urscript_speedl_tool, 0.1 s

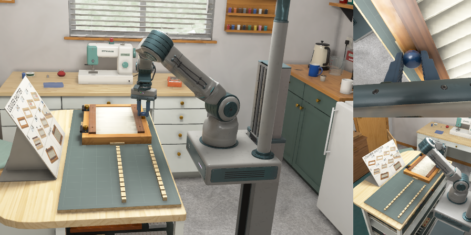R -120 637 1831, 0 100 0, -98 0 21, 29. Base. Camera 708, 2 33 94, 100 -6 0

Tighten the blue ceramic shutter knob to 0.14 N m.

speedl(in_tool([0.004, -0.007, 0.001, 0.00, 0.02, 2.13]), a=5)
rq_move(200)
set_base([0.000, 0.000, 0.00])
